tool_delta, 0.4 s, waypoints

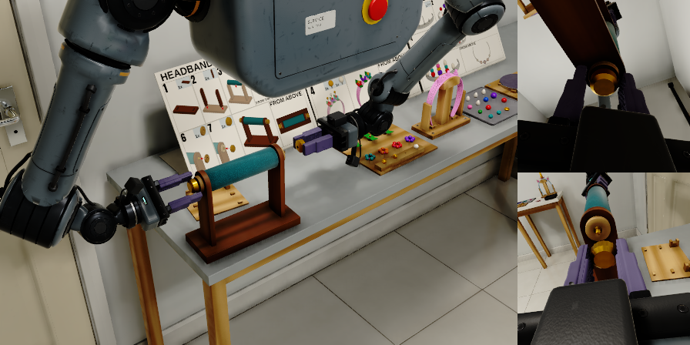R 77 738 1244, -86 3 -51, -51 3 86, 29. L -166 736 1081, 84 0 54, -43 -60 67, 38. Base. Camera 909, -2 55 84, 100 3 0

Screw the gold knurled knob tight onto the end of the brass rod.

R502494501504503497471 L499500499500500501500 B500500500
